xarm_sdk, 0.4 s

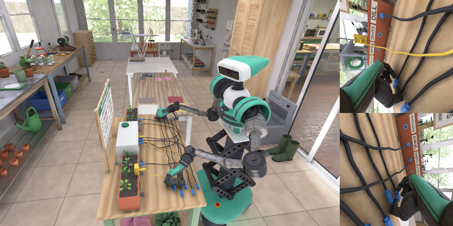R 506 -383 1, 17 -57 -81, 97 22 6, 11, tips 17 28 106, 17 66 108, 6 43 74, -10 40 66, -22 39 60. L 494 358 1, 1 60 -80, -100 7 4, 12, tips 17 -28 107, 17 -66 108, 6 -44 74, -10 -40 66, -21 -40 59. Base. Camera 640 1030 864, -14 -86 -49, -99 14 3
right.set_servo_cartesian([505.9, -383.1, 0.8, 175.9, 36.1, 100.2])
right.set_gripper_position(101)
right.move_thumb(17.0, 28.0, 106.1)
right.move_index(17.5, 65.5, 108.1)
right.move_middle(6.2, 43.4, 74.0)
right.move_ring(-9.8, 39.9, 66.0)
right.move_little(-21.7, 38.8, 59.7)
left.set_servo_cartesian([494.4, 358.1, 1.3, 177.4, 37.0, -95.3])
left.set_gripper_position(106)
left.move_thumb(17.2, -27.9, 106.6)
left.move_index(17.3, -66.2, 108.0)
left.move_middle(5.9, -43.6, 73.9)
left.move_ring(-9.8, -40.4, 66.1)
left.move_little(-21.1, -39.6, 59.1)
base.move(0.0, 0.0, 0.0)

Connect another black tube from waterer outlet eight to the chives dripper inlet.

right.set_servo_cartesian([506.4, -381.2, 1.1, 175.9, 36.0, 98.7])
right.set_gripper_position(22)
right.move_thumb(18.0, 32.7, 106.1)
right.move_index(18.2, 56.4, 107.7)
right.move_middle(6.2, 43.6, 73.7)
right.move_ring(-9.9, 39.9, 65.9)
right.move_little(-21.5, 38.7, 59.7)
left.set_servo_cartesian([493.7, 354.6, -0.2, 180.7, 37.1, -93.3])
left.set_gripper_position(29)
left.move_thumb(17.3, -32.4, 106.6)
left.move_index(18.9, -58.0, 108.1)
left.move_middle(5.7, -44.0, 73.7)
left.move_ring(-9.8, -40.5, 65.7)
left.move_little(-20.9, -39.6, 59.2)
base.move(0.2, 0.0, 0.0)
